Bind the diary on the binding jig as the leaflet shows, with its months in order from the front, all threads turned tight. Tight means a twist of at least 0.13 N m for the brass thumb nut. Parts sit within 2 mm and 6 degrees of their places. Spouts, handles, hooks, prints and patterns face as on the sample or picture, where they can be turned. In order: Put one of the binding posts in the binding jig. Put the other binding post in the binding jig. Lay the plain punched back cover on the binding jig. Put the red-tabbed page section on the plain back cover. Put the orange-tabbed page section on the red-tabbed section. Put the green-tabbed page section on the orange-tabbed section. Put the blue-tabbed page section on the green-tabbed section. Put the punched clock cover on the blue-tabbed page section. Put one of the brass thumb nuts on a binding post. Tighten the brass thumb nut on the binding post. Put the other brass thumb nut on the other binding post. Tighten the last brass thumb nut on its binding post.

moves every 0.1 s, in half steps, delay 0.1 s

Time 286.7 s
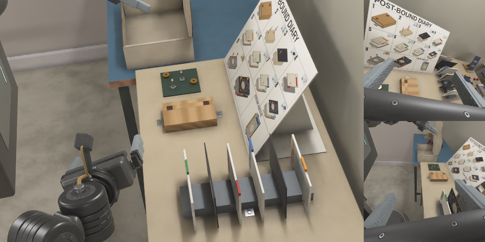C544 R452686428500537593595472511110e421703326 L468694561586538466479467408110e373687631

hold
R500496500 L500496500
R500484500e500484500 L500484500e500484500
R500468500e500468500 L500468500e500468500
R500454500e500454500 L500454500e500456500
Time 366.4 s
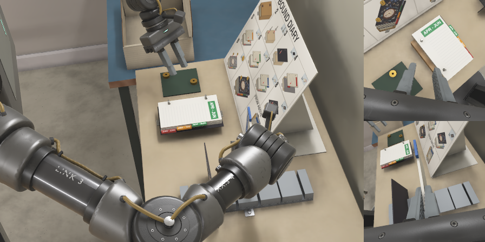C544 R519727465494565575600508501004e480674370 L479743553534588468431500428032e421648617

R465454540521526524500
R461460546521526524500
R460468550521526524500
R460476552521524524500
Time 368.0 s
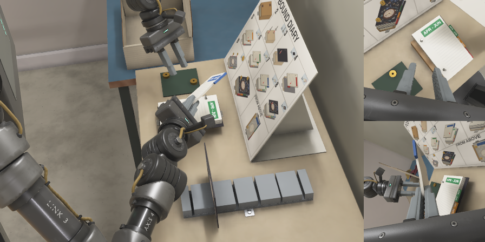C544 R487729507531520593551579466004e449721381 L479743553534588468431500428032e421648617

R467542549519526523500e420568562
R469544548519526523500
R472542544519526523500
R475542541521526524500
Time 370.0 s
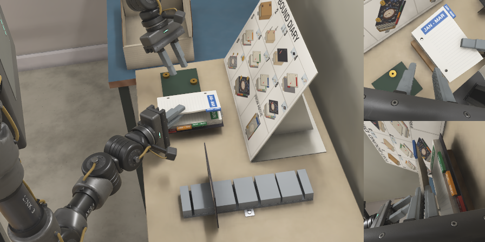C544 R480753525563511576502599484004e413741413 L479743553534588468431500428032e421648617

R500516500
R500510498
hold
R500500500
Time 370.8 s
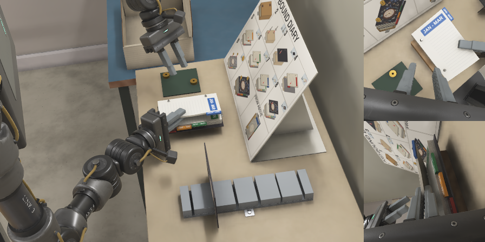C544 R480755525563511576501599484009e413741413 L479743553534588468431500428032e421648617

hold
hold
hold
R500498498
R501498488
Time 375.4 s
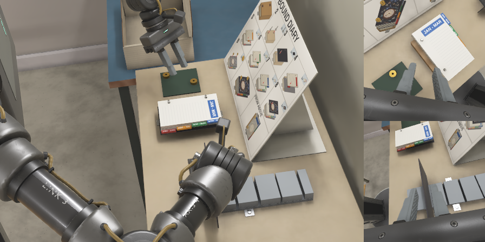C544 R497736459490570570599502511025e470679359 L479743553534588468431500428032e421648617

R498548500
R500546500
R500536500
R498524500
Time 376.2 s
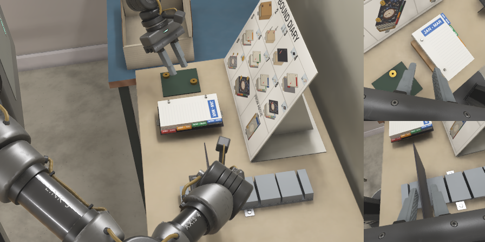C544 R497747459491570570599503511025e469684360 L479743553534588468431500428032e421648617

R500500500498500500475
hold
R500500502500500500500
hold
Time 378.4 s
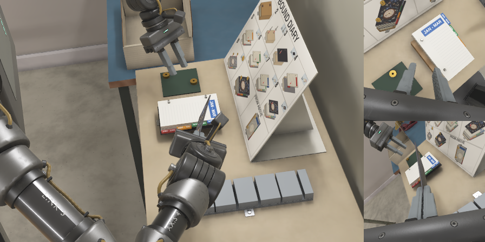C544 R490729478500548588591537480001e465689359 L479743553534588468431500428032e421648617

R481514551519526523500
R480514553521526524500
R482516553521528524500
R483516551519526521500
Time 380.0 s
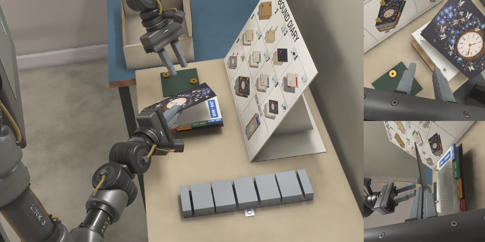C544 R477745518551514585520594473001e423738399 L479743553534588468431500428032e421648617

R506526524519526521500
R512530516516522519500
R516530508513516514500
R514518503506510508500
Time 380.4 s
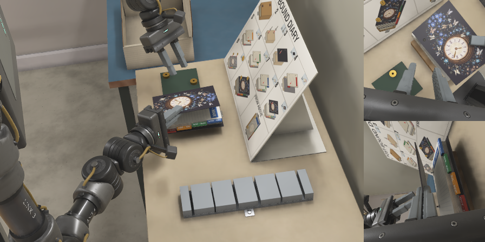C544 R479750522561512578505598481001e415740407 L479743553534588468431500428032e421648617

R506508500
hold
hold
hold
R498504500
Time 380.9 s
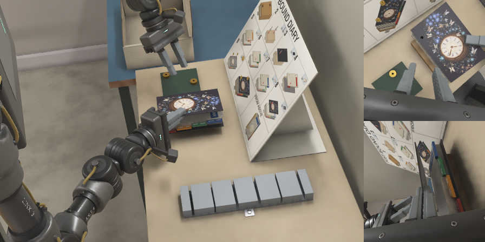C544 R480752522563512577502598482001e414741410 L479743553534588468431500428032e421648617

R498508501
R498510501
R500510500
R500512500
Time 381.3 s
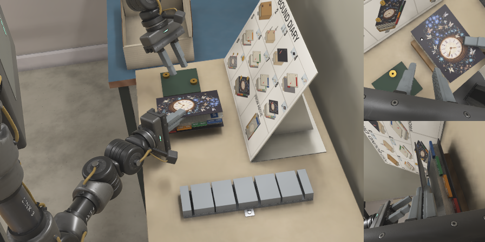C544 R480754522563512577502598482001e413741410 L479743553534588468431500428032e421648617

R500514500
hold
hold
hold
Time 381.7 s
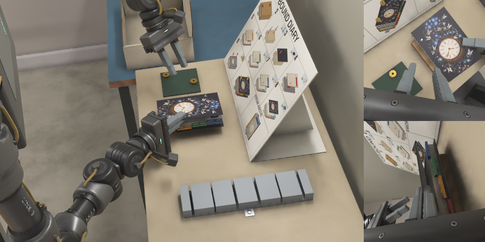C544 R480755522563512577502598483001e413741411 L479743553534588468431500428032e421648617

R500500500500498500510 L502506507501494504503
R499500498500498500508 L507512514504488509500
R502500486 L509520523507480514500
R503500474 L510522525510476519500e534492474
R505500458 L511526530511472521500e539492469
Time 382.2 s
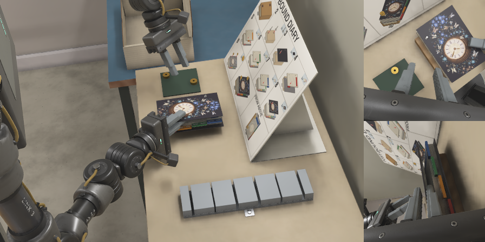C544 R480755521562512577502598483008e414740408 L480746557530592474439498421035e425648614

R503498447500500500517 L513526530511472521500e540498465
R497486439495500505500 L512530532511472521500e538504466
R492470436487500511500 L514528535512472519500
R486460434479500517500 L512530534512472519500
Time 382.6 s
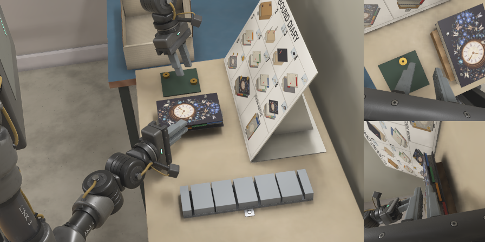C544 R480754510562516577500598480022e413739396 L482751563520597486456496410035e433648607

R482454433474500522500 L510528532512472519500
R479452437469500523500 L511528530511472521500
R479450439469500523500 L511524528509474521500
R480454447474500520500 L509520523508478517500
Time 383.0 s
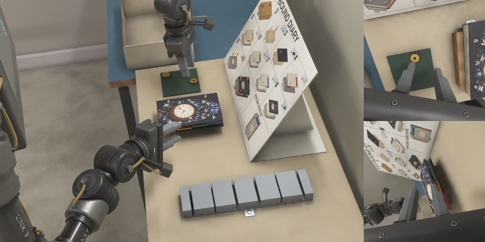C544 R477746498559536573488593465025e416737387 L484756569509599495472497404035e438650601

R484464459481500516500 L506516518507482512500
R491478477489500510500 L503508511
L501502504
hold
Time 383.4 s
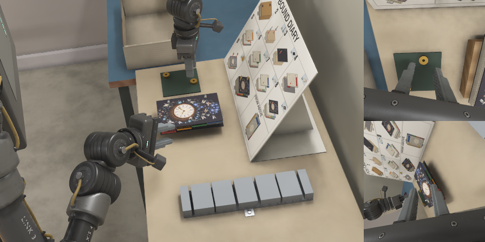C544 R474738489554552566477585452025e425733381 L486760572500600500485500401035e442653596

hold
hold
L502516500
L504532501
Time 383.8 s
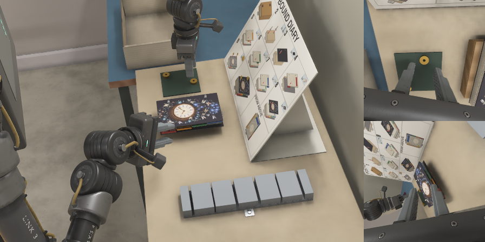C544 R474738490554552566477585452025e425733381 L486760573500600500485500401035e442654596

L504542501
L504538499
L502532499
L502522500
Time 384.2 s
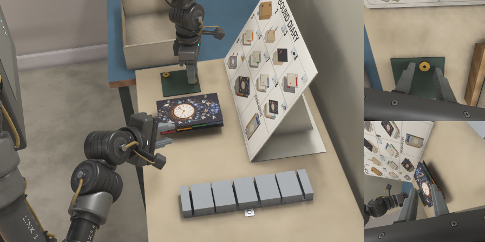C544 R474738490554552566477585452025e425733381 L486767573500600500485500401035e443658594

L500512500
L500506500
L500502500
hold
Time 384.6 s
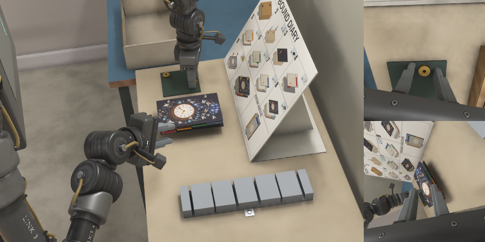C544 R474738490554552566477585452025e425733381 L487770573500600500485500401035e443661593

L500500498500500500465
hold
hold
hold
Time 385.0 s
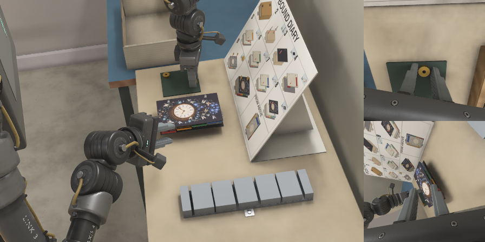C544 R474738490554552566477585452025e425733381 L487770573500600500485500401018e443661593

hold
hold
hold
hold
L500488500
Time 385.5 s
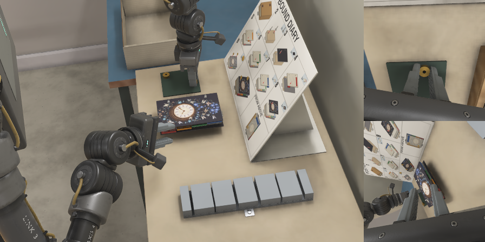C544 R474738490554552566477585452025e425733381 L487770573500600500485500401018e443661593

L500476498500498500500
L509464480500490500500
L517462457501482502500
L527460437501472502500
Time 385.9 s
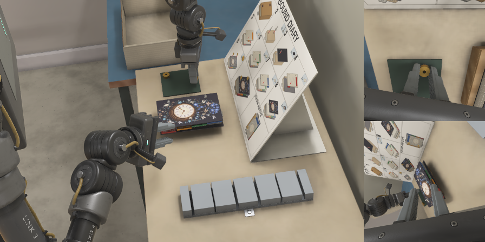C544 R474738490554552566477585452025e425733381 L488764569500600500491500400018e445658591

R500500498 L532460424500464500500
L533462420500458500500
L533468422500458500500
L529476429500458500500e527496443
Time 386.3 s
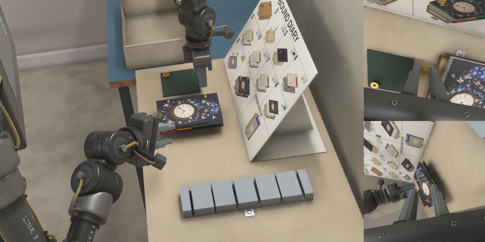C544 R474738490554552566477585452025e425733381 L495757553500600500518500402018e450656581

L524484440500460500500
L513494464500466500500
L506502485500468500500
L502502500500440500500
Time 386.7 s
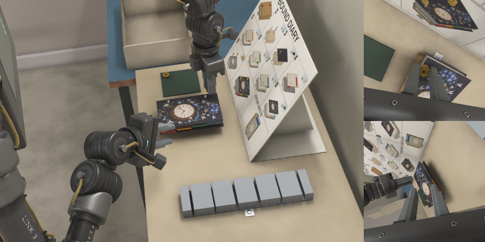C544 R474738489554552567477585452025e424732381 L498755545500600500542500409018e453657574

L500502502500408500500
L498502501500388500500
L500500500500386500500
L500500500500384500500
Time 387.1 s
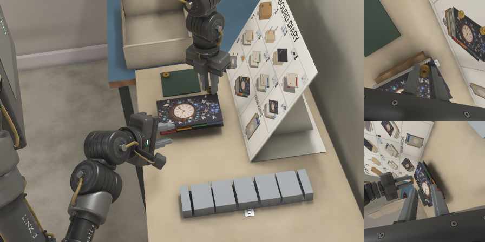C544 R474738490554552566477585452025e425732381 L498755545500600500586500449018e452661575

L500500500500384500500e500508500
L500500500500384500500e500498500
L500498500500386500500e502496499
L498498500500384500500e502498500
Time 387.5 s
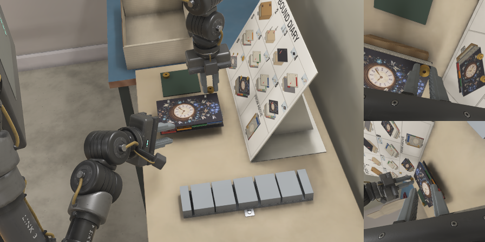C544 R474738490554552566477585452025e424732381 L499755545500600500593500537018e452664576

L500500500500384500500e502500499
L500500500500384500500e500498500
L500500500500384500500e500502498
L500500500500386500500e498500501
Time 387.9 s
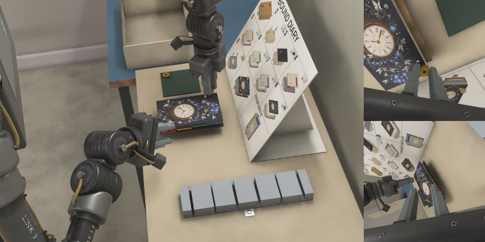C544 R474738490554552566477585452025e425732381 L499755545500600500537500593018e452663576

L500500500500384500500
L500498500500384500500
L500500500500392500500
L498500500500428500500
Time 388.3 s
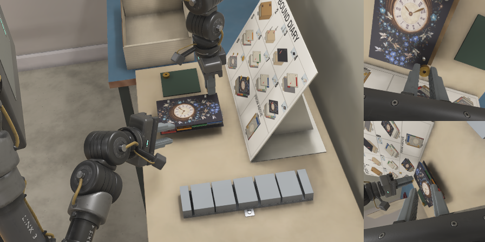C544 R474738490554552566477585452025e425732381 L499755545500600500469500595018e451666576

hold
L498500500500494500500
L500500500
hold
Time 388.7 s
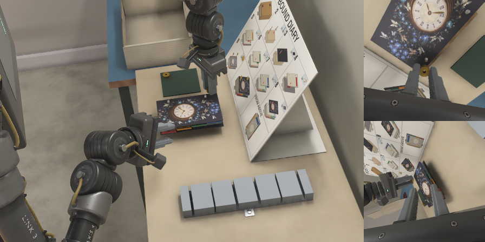C544 R474738490554552566477585452025e425732381 L498755545500600500448500586018e451668576

L496500499
L489500493e499496506
L484502492e498498508
L484504490
L487506493
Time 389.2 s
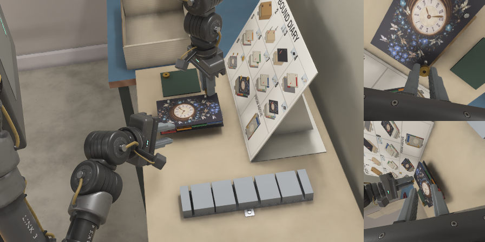C544 R474738490554552566477585452025e425733381 L496755544500600500448500586018e450668577

L493506496
L498506500
L500508498
L500508498
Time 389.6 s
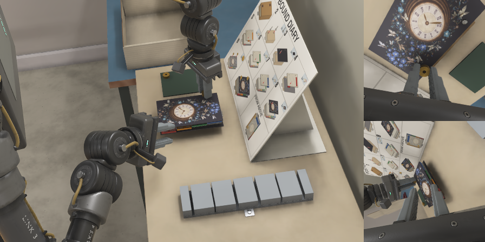C544 R474738490554552566477585452025e425733381 L495757543500600500448500586018e450669577

L500506500
L500504500500524500500
L500504500500564500500
R500500500 L500504500500598500500
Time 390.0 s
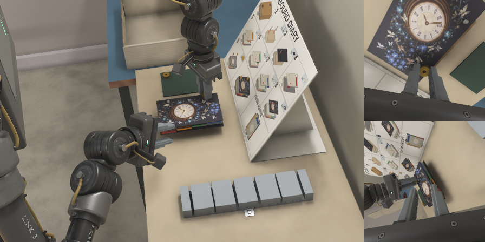C544 R474738490554552566477585452025e425733381 L495758543500600500458500591018e450668577

L500504500500612500500e507476498
L500504500500614500500
L500504500500614500500
L500504500500612500500
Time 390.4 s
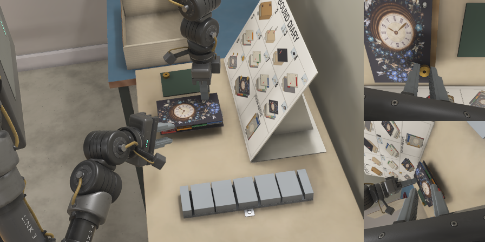C544 R474738489554552566477585452025e424732381 L495758543500600500531500595018e451664576

L500504500500612502500e506472493
L500504500500614502500
L500504500500614500500
L499504498500612500500
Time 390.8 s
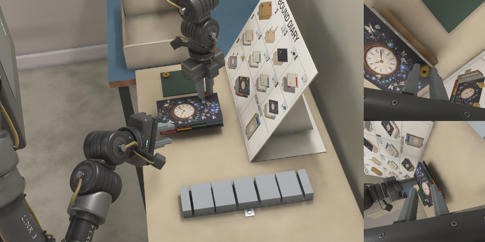C544 R474738490554552566477585452025e424733381 L495758543500600500584500554018e453659575

L498504500500614500500e507468487
L498504500500614500500
L498504500500612502500
L498504500500612502500
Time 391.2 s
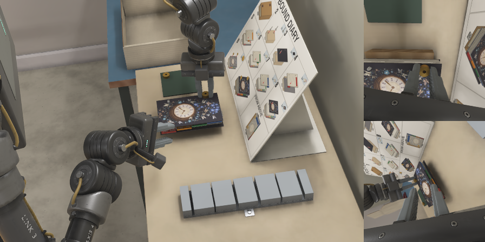C544 R474738489554552566477585452025e424732381 L495758543500600500595500470018e454652573

L500504500500614500500e504490493
L498504500500614500500e500502500
L498504500500612500500e499510504
L500504500500612500500
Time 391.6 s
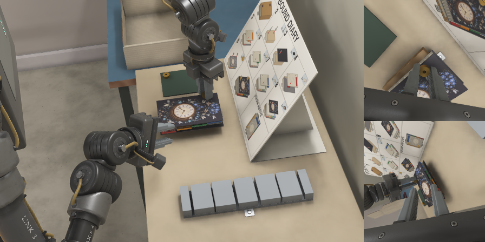C544 R474738489554552566477585452025e424732381 L495758543500600500546500411018e455651572

L500504500500610502500e501502496
L500504500500612500500e500506502
L500504500500612500500
L500504500500614500500e500500498
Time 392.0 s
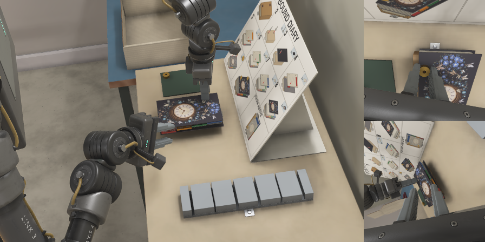C544 R474738489554552566477585452025e424732381 L495758543500600500471500404018e455651571

L500504500500614500500e500504500
L500504502500612500500e499506504
L500504502500612500500e499506504
L500504502500614500500e502504500
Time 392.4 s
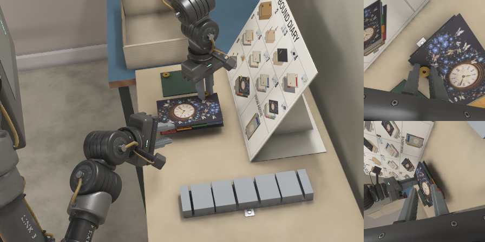C544 R474738489554552567477585452025e424732381 L495758543500600500418500443018e455651571

L500504500500612500500e500506502
L500504500500612500500
L500504500500612500500e502490492
L500504502500592500500
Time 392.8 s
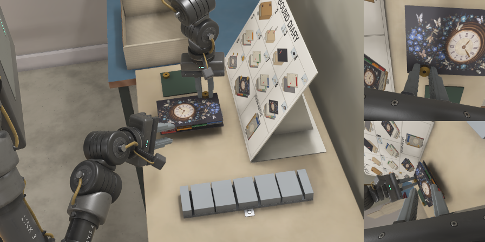C544 R474738490554552566477585452025e424733381 L495758543500600500404500527018e455650571

L500504500500550500500
hold
hold
hold
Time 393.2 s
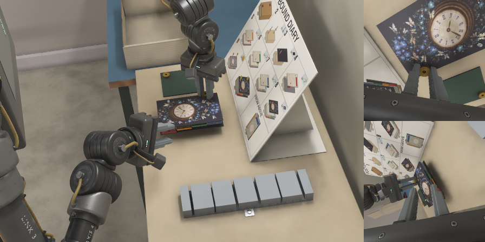C544 R474738489554552566477585452025e424732381 L495758543500600500417500556018e455649570

L500500500
hold
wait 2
L500500500500500500510
L500500500500500500509
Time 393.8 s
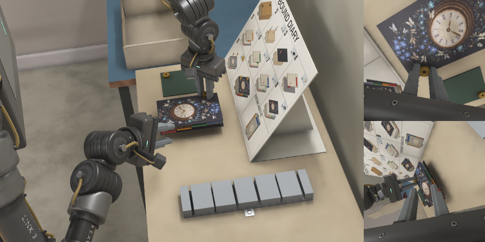C544 R474738490554552566477585452025e424732381 L495758543500600500417500556018e455648570

hold
hold
L500500500500498500500
L500502500500462500500
L500502500500418500500
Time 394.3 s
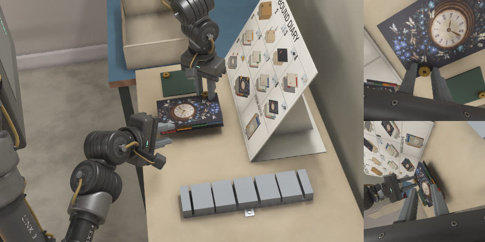C544 R474738490554552566477585452025e424732381 L495758543500600500417500555027e455649570

L500502502500390500500
L500500502500384500500
L498500500500382500500
L498500500500380500500
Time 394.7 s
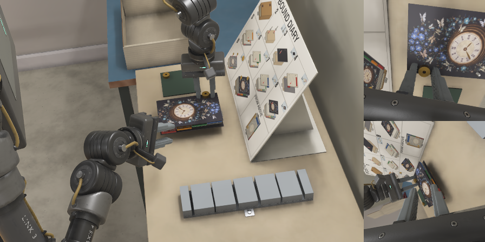C544 R474738490554552566477585452025e424732381 L495758543500600500402500482027e454655574

L500500500500382500500
L502500500500380500500
L500500500500382500500
L500500500500380500500
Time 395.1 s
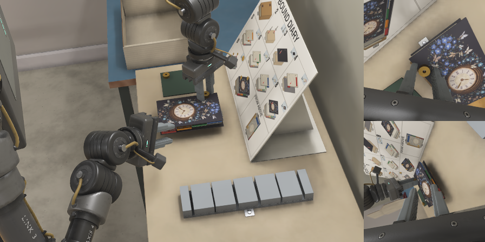C544 R474738490554552566477585452025e424732381 L495758543500600500447500415027e452661576

L498500500500382500500
L500498500500380500500
L500500500500382500500e498510501
L500500500500380500500
